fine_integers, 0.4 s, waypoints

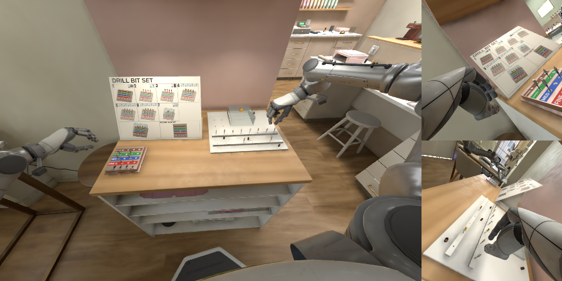R 598 -458 88, 2 8 -100, 21 98 8, 3, tips 16 36 134, 17 64 135, 7 47 80, -11 43 72. L 669 381 76, 47 -33 -82, -67 47 -57, 15, tips 16 -35 134, 24 -66 136, 6 -66 135, -11 -67 131. Base. Head -14 45. Camera 133 -20 518, 68 -17 -71, -24 -97 0
59782,-45780,8806,3244,31099,1267,288,1620,3645,13439,1690,6441,13507,704,4664,8020,-1085,4303,7161,66920,38065,7631,-12669,24499,-7719,1459,1603,-3518,13408,2437,-6578,13559,637,-6614,13542,-1113,-6692,13131,0,0,0,-2440,7850

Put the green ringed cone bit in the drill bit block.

59775,-48392,7980,2852,31204,1126,386,1662,3648,13441,1674,6454,13506,700,4662,8027,-1086,4302,7125,66938,38051,7635,-12766,24425,-7697,1434,1553,-3464,13494,2436,-6596,13565,634,-6607,13594,-1116,-6770,13136,-23,-13,-1,-2418,7844
